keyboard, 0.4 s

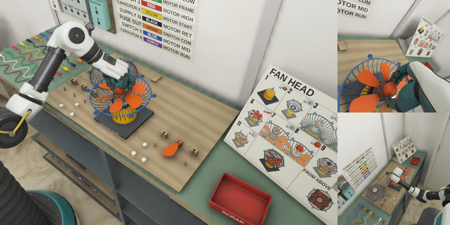R -157 567 658, -1 100 2, 100 1 -2, 32, tips 15 23 124, 24 70 125, 7 71 125, -10 40 66, -21 39 59. Base. Camera 731, 1 72 69, 100 -1 0

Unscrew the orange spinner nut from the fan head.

> w1 e25 x17 thumb 0 2 -1 index -1 -1 -1 middle 0 -2 -1
